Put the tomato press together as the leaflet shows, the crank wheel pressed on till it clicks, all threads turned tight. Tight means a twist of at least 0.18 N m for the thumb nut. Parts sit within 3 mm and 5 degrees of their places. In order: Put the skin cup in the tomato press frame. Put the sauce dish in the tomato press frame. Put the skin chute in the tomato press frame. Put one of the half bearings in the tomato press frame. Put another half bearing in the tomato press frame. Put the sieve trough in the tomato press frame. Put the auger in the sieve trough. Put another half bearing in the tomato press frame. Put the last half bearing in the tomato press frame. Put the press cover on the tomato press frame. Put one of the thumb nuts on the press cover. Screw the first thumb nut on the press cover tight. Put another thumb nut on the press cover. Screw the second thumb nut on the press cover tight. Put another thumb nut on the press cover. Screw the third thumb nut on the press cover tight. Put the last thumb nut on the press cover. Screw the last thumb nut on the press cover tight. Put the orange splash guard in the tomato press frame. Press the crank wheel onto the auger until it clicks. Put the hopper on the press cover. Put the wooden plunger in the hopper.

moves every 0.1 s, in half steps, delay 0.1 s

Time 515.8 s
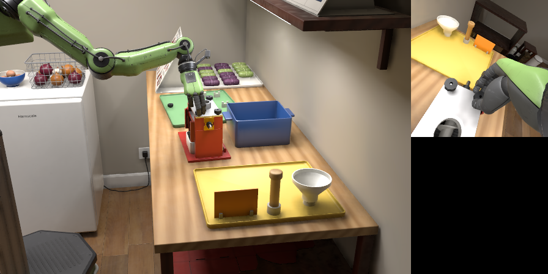C525 R494649627514598511513509401016t515532624i524559625m507567625r489543556e411607629

Rt500497500i499504500m500503500
Rt500495500i500506500m500504500r500500501
Rt500490500i499509500m500507500r500498505
Rt500491500i500509500m500503500r501497506
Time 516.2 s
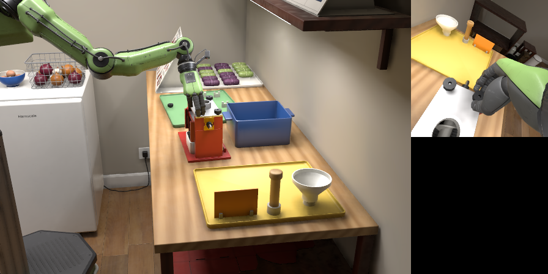C525 R493649626513599511513509401028t515526624i524567625m506573625r489543557e411607629

R500500502t500495500i500506500m500499500r501498507
Ri500501500r501499505
R500498502500498500500r500500504
R500498500496484503500
